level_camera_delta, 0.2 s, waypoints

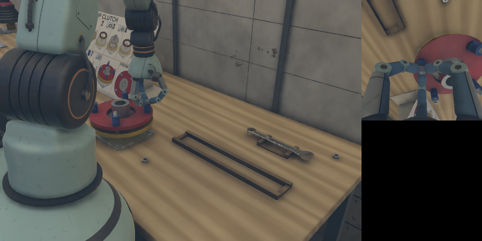R -102 437 907, 0 100 0, -99 0 11, 12, tips 0 -15 132, 12 7 132, -12 7 132. Base. Camera 544, 0 48 88, 100 0 0

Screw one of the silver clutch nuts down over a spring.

R500499500500560500488t500507496i490495493m509495493 B500500500
